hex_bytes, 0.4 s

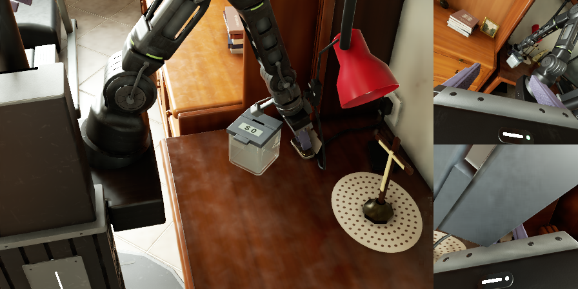R 210 986 1080, 32 94 16, -36 -3 93, 23. L -499 664 1248, 92 37 -11, 3 -36 -93, 110. Camera 1008, -1 68 74, 100 2 0

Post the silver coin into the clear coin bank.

7FA7FF7FD800800800ADD800800800800800800000
